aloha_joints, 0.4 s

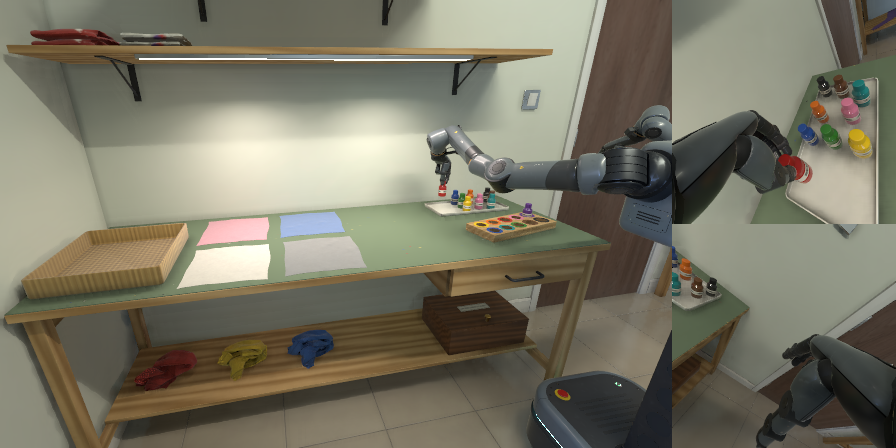R joints 29 61 -8 133 55 -100 48, 521 -249 205, 0 0 -100, 100 0 0, 96, tips 17 -13 122, 29 106 123, 6 107 125, -18 107 121. L joints 63 42 -16 49 68 -81 -36, 746 343 132, 1 -2 -100, -76 64 -1, 14, tips 17 -32 123, 25 -63 124, 6 -63 124, -13 -42 58. Torso joints 530. Base. Camera -601 1061 489, 92 -16 -36, -17 -98 -2
[1.100, 0.730, -0.274, 0.862, 1.193, -1.405, -0.634, 0.15, 0.017, -0.032, 0.123, 0.025, -0.063, 0.124, 0.006, -0.063, 0.124, -0.013, -0.042, 0.058, 0.513, 1.069, -0.135, 2.322, 0.967, -1.741, 0.841, 1.00, 0.017, -0.013, 0.122, 0.029, 0.106, 0.123, 0.006, 0.107, 0.125, -0.018, 0.107, 0.121, 0.530, 0.000, 0.000, 0.000]

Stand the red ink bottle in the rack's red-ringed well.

[0.957, 0.802, -0.182, 1.235, 1.250, -1.559, -0.518, 0.00, 0.019, -0.050, 0.118, 0.024, -0.054, 0.121, 0.006, -0.054, 0.120, -0.013, -0.042, 0.058, 0.513, 1.069, -0.135, 2.323, 0.967, -1.742, 0.842, 1.00, 0.017, -0.013, 0.122, 0.029, 0.106, 0.124, 0.006, 0.107, 0.125, -0.018, 0.107, 0.121, 0.530, 0.000, 0.000, 0.000]
